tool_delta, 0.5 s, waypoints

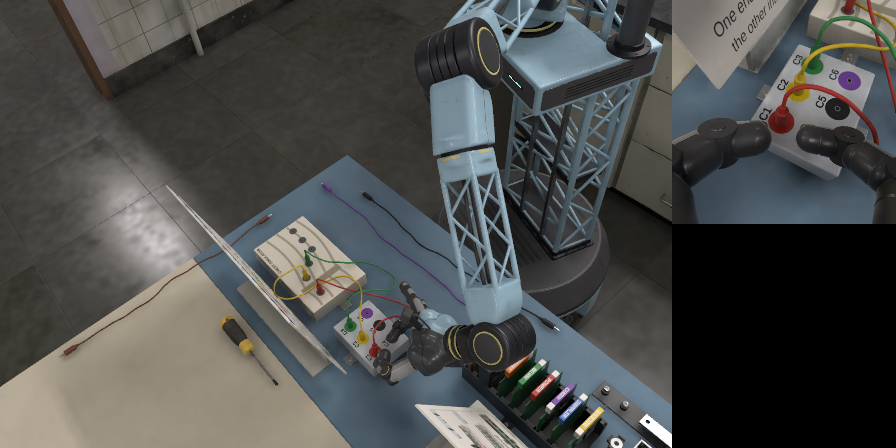R -45 1079 572, -71 62 34, 44 1 90, 18, tips 0 -22 157, 30 124 157, 0 19 160, -30 125 157. Base. Camera 1157, -10 77 63, 99 13 0

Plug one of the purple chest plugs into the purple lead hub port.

R499547410498455518501t500500500i500500500m500501500r500500500 B500500500
